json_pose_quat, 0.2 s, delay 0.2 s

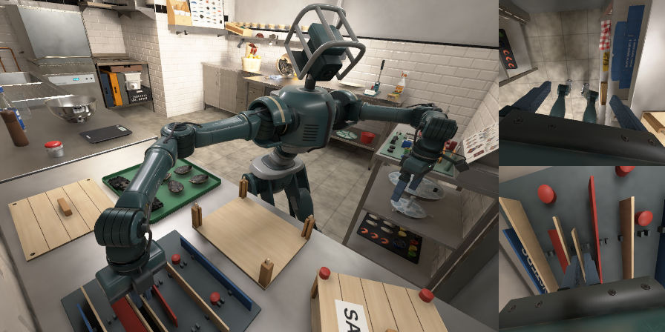R 305 -721 39, 1 0 -100, -26 97 -1, 11. L 463 36 153, 0 0 -100, 0 -100 0, 110. Base. Camera 636 -716 543, -69 52 -51, 56 82 8
{"right": {"position": [0.305, -0.721, 0.039], "rotation": [0.004, -0.131, 0.991, -0.002], "gripper": 0.011}, "left": {"position": [0.463, 0.036, 0.153], "rotation": [0.000, 1.000, 0.001, 0.000], "gripper": 0.110}, "base": [0.000, 0.000, 0.000]}

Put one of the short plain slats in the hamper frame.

{"right": {"gripper": 0.000}}
